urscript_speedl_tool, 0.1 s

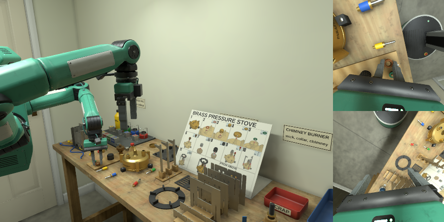R -125 196 710, -1 100 -1, 10 1 99, 110. L -372 521 1099, -1 100 -1, -97 -1 -25, 24. Base. Camera 548, -1 23 97, 100 4 0

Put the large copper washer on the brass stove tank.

speedl(in_tool([0.000, 0.000, 0.000, 0.00, 0.00, 0.00]), a=5) # right
rq_move(0) # right
speedl(in_tool([0.010, -0.028, -0.137, 0.00, 0.00, 0.00]), a=5) # left
rq_move(222) # left
set_base([0.000, 0.000, 0.00])
